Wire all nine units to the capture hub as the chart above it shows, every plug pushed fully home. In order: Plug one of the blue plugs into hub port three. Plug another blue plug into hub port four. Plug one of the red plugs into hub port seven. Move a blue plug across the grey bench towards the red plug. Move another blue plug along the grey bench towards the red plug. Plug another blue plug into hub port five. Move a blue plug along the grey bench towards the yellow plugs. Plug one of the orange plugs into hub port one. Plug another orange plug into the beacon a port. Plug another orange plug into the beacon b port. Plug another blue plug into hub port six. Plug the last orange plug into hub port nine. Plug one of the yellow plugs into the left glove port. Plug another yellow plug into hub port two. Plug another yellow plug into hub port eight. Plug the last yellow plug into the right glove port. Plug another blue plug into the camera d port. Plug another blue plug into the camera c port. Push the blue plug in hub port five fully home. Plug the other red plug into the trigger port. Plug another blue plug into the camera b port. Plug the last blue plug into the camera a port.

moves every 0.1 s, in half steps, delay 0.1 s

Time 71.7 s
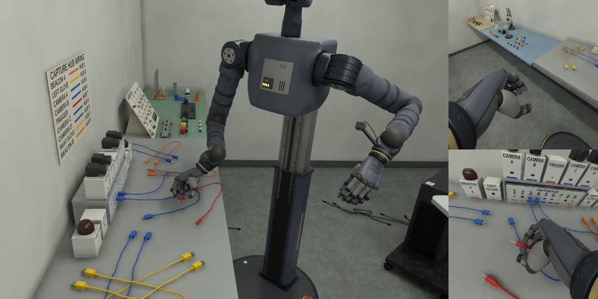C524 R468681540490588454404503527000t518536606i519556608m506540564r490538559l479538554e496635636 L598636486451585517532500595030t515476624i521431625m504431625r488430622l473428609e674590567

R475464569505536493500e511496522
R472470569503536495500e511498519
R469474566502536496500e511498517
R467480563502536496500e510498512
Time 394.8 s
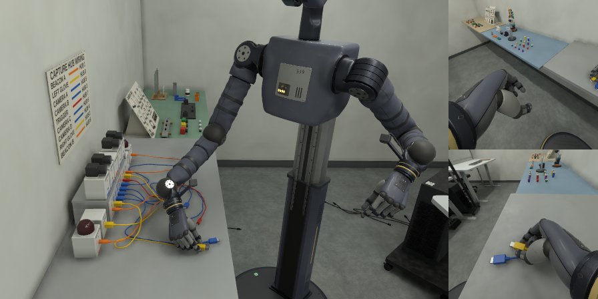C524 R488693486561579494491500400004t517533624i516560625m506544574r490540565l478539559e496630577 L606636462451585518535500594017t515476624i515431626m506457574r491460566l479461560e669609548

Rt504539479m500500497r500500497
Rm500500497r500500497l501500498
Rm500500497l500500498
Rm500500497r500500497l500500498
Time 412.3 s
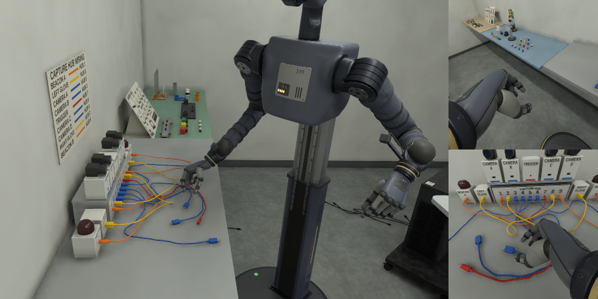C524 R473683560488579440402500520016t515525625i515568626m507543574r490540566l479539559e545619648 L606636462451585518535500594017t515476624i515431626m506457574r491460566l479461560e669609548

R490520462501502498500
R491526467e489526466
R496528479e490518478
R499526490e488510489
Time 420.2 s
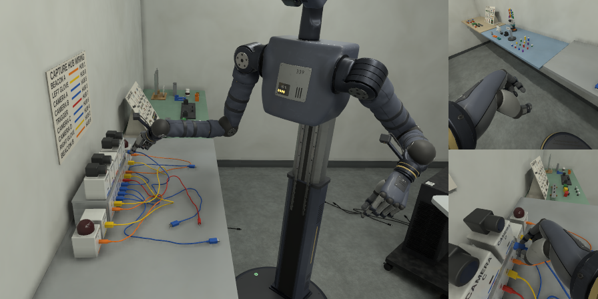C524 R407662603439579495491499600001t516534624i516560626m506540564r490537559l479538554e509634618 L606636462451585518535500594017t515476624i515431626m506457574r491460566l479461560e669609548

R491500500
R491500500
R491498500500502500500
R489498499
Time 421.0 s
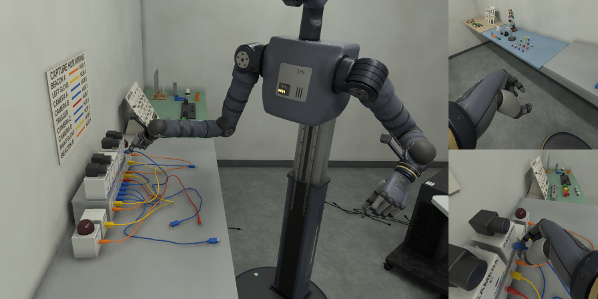C524 R404662602439579496492499600001t515535624i515560626m506540564r490537559l479538554e506634616 L606636462451585518535500594017t515476624i515431626m506457574r491460566l479461560e669609548

hold
R489500496500502500500
R486500492500508500500
R485500489500510500500
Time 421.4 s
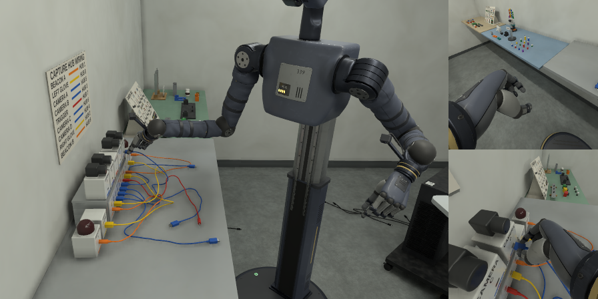C524 R404662602439579496493499600000t514535624i515561626m506540564r490537559l479538554e505634616 L606636462451585518535500594017t515476624i515431626m506457574r491460566l479461560e669609548

R483502490500508500500
R480502491
R481502494499502502500
hold
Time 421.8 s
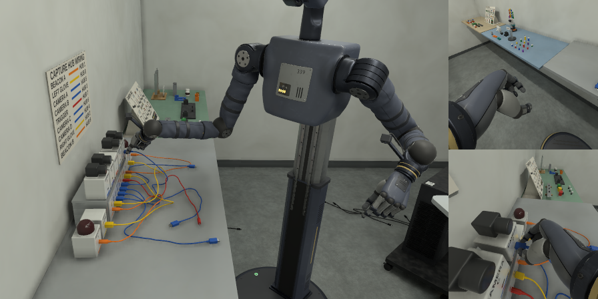C524 R402661602439579501500499600000t513538623i515563626m506540564r490537559l479538554e503634612 L606636462451585518535500594017t515476624i515431626m506457574r491460566l479461560e669609548

hold
hold
R497502498499496502500t506528486i507464483l500500501
R503502499499494502500t502510497i502487497l500500501
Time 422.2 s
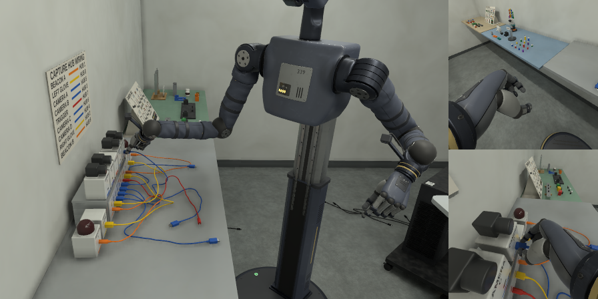C524 R402661601439579501501499600000t512538623i515563626m506540564r490537559l479538554e502634611 L607636462451585518535500594017t515476624i515431626m506457574r491460566l479461560e669609548

R503502499t499500500i500501500l501500500
R503500499500496500500t499498500i500502500l501500500
R502500501500494500500t499498499i500503499
R501500503500494500500t499496499i500503499
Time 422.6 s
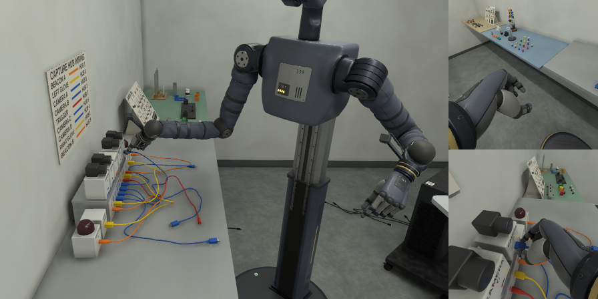C524 R403662601439579499498499600002t513536623i515566627m506540564r490537559l479538554e504634613 L606636462451585518535500594017t515476624i515431626m506457574r491460566l479461560e669609548

R500500504498494499500t501493500i500503499m500501504r500500502l500500502
R500500504500494500500t502494502i500501500m501501505r500502505
R501494503i500499500m500503508r500501504l500501504
R504484500t501498501i500498500
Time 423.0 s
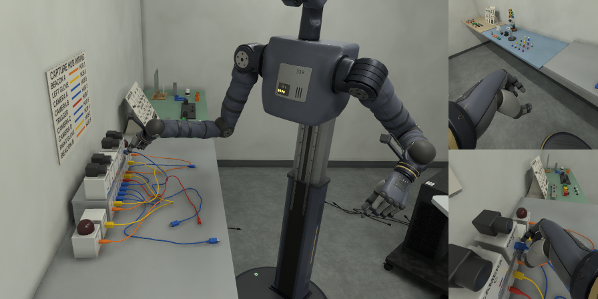C524 R403662602439579496493500600010t514530623i515569626m506541567r490538561l479538556e505634615 L606636462451585518535500594017t515476624i515431626m506457574r491460566l479461560e669609548

R515468502m500502504r500501502l500501503e502498513
R526458503i500498500
R537454503m500501502
R545456505r500501501
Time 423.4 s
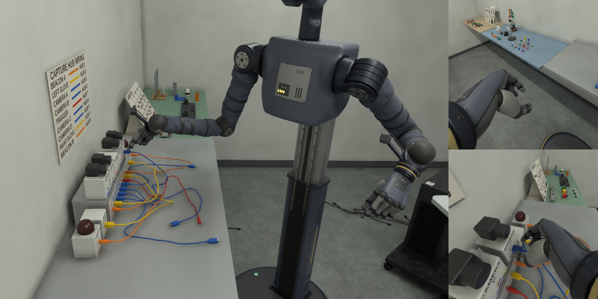C524 R406655602439579496493499600013t515528624i515568626m506543572r490539564l479539559e506634617 L606636462451585518535500594017t515476624i515431626m506457574r491460566l479461560e669610548

R530472503r500501501
hold
hold
hold
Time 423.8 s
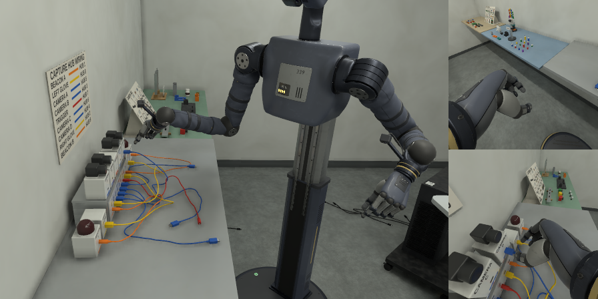C524 R412649603439579496493499600013t515528624i515567626m506544574r490540565l479539559e510634619 L606636462451585518535500594017t515476624i515431626m506457574r491460566l479461560e669610548

hold
hold
R513494505498492492500t501497500i500502499
R524492511497482485500
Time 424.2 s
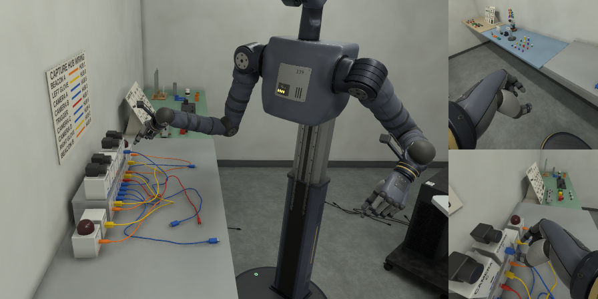C524 R412649603439579496493499600013t515528624i515567626m506544574r490540566l479539559e510634619 L606636462451585518535500594017t515476624i515431626m506457574r491460566l479461560e669610548

R521498516495472481500i500502500e514486547
R512506519492466477500t500499500e511480557
R510510519491460479500e513478558
R508510518492454482500e520476562
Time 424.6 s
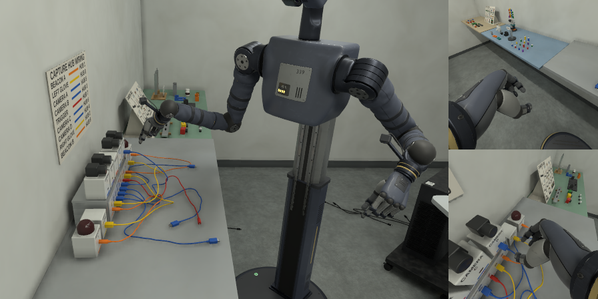C524 R417649606453586482474506596016t515525624i515569626m506544574r490540566l479539559e513632628 L606636462451585518535500594017t515476624i515431626m506457574r491460566l479461560e669609548

R510512519490452485500e523472561
R511512518490452490500e525468561
R512512519489452491500e526464559
R514512520489452491500e523462557
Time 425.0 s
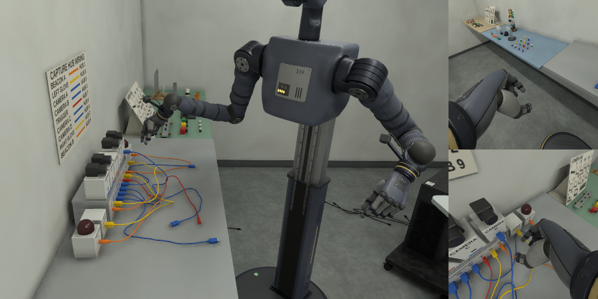C524 R420652609473589463443516580017t515525624i515569626m506544574r490540566l479539559e518626642 L606636462451585518535500594017t515476624i515431626m506457574r491460566l479461560e669609548

R514514520488452493500e518460554
R513516517489452496500e512458551
R515516518489452496500
R517514519489452496500
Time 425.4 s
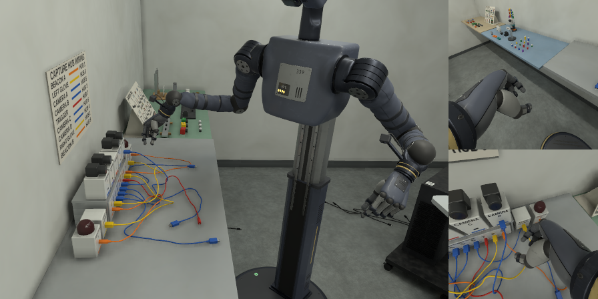C524 R423655612495586449419526552017t515525624i515569626m506544574r490540566l479539559e521617654 L606636462451585518535500594017t515476624i515431626m506457574r491460566l479461560e669609548

R518514517489452496500
R516514516488452498500
R516516516489452499500
R518516517490452497500
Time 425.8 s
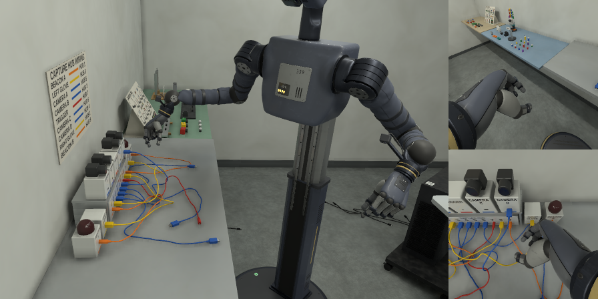C524 R428658616517581444407531517017t515525624i515569626m506544574r490540566l479539559e520608662 L606636462451585518535500594017t515476624i515431626m506457574r491460566l479461560e669609548

R519516515492450498500
R519514515490450501500
R522516515490450501500
R522516515492450502500
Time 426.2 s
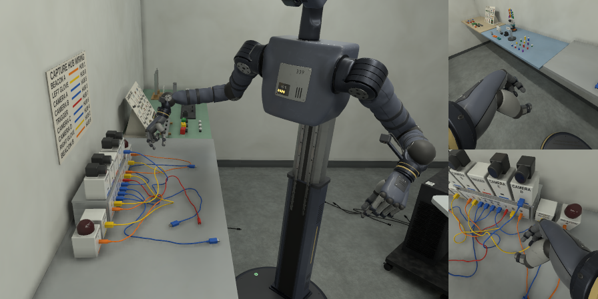C524 R433662620539577449408532479017t515525624i515569626m506544574r490540566l479539559e514605663 L606636462451585518535500594017t515476624i515431626m506457574r491460566l479461560e669609548

R520516514492450502500
R520516514492450502500
R523518513494452503500
R524518514493452505500
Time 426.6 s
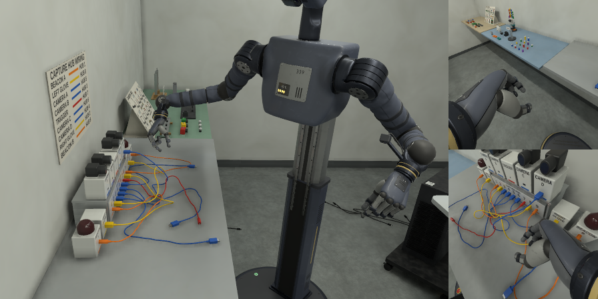C524 R438665624555575462422528444017t515525624i515569626m506544574r490540566l479539559e506605661 L606636462451585518535500594017t515476624i515431626m506457574r491460566l479461560e669609548

R524518514490450506500
R524518514490450506500
R524518514489452507500
R524518514487452506500
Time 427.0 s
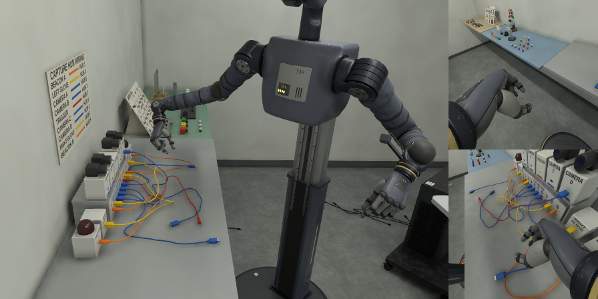C524 R444670627563575479448520417017t515525624i515569626m506544574r490540566l479539559e498605658 L606636462451585518535500594017t515476624i515431626m506457574r491460566l479461560e669609548

R526520515487452506500
R526522515486454508500
R530524517484456507500
R534528517485460505500
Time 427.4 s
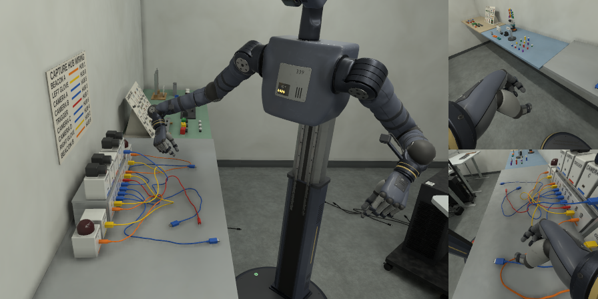C524 R450674631563577494480509402017t515525624i515569626m506544574r490540566l479539559e492606654 L606636462451585518535500594017t515476624i515431626m506457574r491460566l479461560e669609548

R537536516491474504500
R537538516495488501500
R524524511
R507506504500498500500
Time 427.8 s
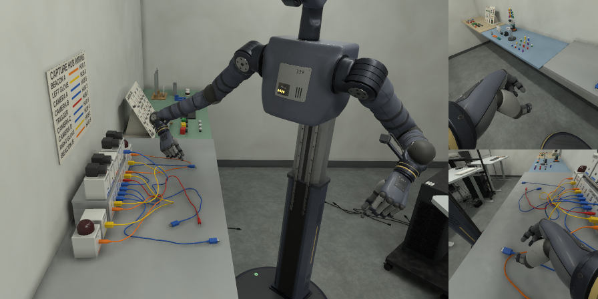C524 R457682636561579501501500400017t515525624i515569626m506544574r490540566l479539559e492608651 L606636462451585518535500594017t515476624i515431626m506457574r491460566l479461560e669609548

R500500500
hold
hold
hold
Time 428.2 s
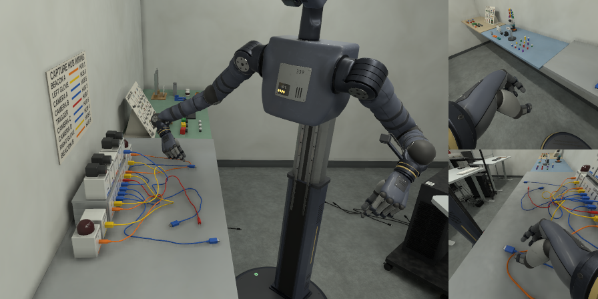C524 R458683636561579501502500400017t515525624i515569626m506544574r490540566l479539559e492608651 L606636462451585518535500594017t515476624i515431626m506457574r491460566l479461560e669609548

R519506499500502500500
R537512500
R541520501500504500500
R535526499500506500500
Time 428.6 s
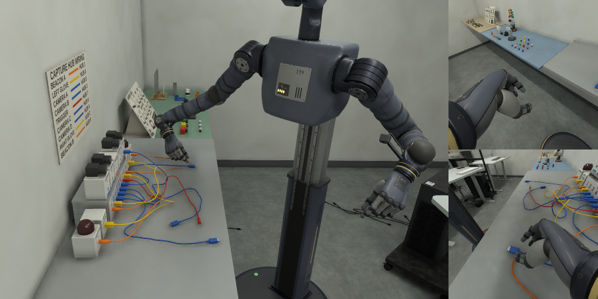C524 R463685636561579501501500400017t515525624i515569626m506544574r490540566l479539559e496609653 L606636462451585518535500594017t515476624i515431626m506457574r491460566l479461560e669609548

R523528500
R510526499
R503522499
R502516501
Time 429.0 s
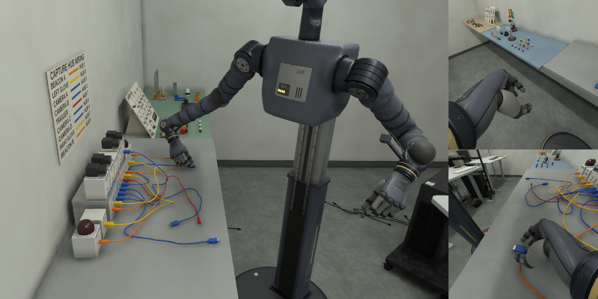C524 R468691636562579499499500400017t515525624i515569626m506544574r490540566l479539559e499611653 L606636462451585518535500594017t515476624i515431626m506457574r491460566l479461560e669609548

R500510500
R500506500
R500504500
hold
